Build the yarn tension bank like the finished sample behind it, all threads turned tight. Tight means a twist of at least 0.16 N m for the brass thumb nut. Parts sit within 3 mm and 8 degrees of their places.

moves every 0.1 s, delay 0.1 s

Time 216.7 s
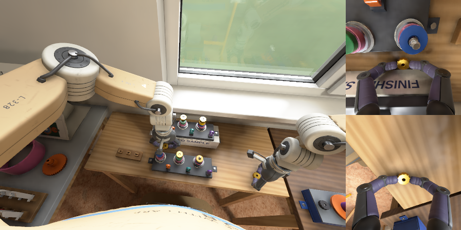C552 R582644285500600499561500579022t500481630i500519631e622540274 L492644317500600500401500513022t500520630i500481631e447543312

Rt500512492i500479487 Lt500492495i500515491
Rt500518489i500474482 Lt500485490i500524483
Ri500476484 Lt500483490i500525483
R499497499t500519490i500474483 L499497499t500482490i500527482
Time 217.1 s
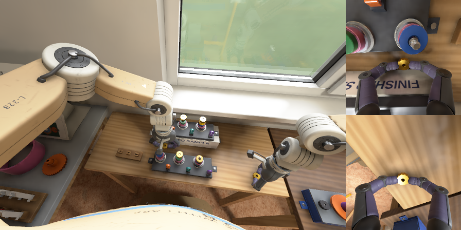C552 R582644285500600499561501579019t500481629i500517629e622540274 L492644317500600500401500513019t500519628i500483629e447543312

R499491499i500473483 L499492499t500482490
R497484500 L499484499500499500500
R486476504i500472481 L498475495500494500500t500482489
R473471507e479479520 L496468491500488500500
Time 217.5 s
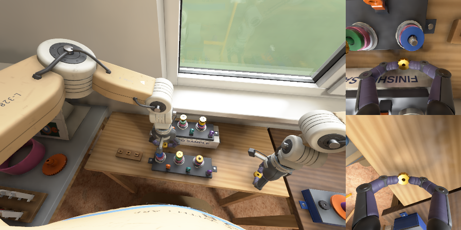C552 R579638286500600500562500579018t500482629i500517630e621536275 L492638316500600500400500509019t500519629i500483630e446539312

R461472509 L495466486499484500500
R455475511 L495468484499483500500
R454477511 L496469482500483500500e496476500
R452477512 L495471480500483500500e498472498
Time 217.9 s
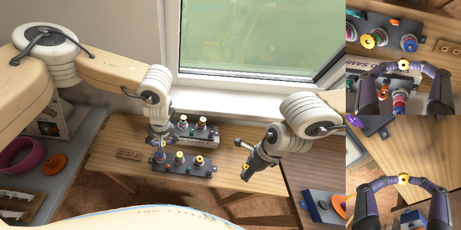C552 R562627291500600499561500579018t500482629i500517630e606528286 L491624310501600500401501485019t500518629i500483630e442531313

R453480512 L495485480499484500500e500482498
R452482512 L496499483499485500500e502494499
R451487511 L497507490500489500500
R451491509 L498508495499493500500
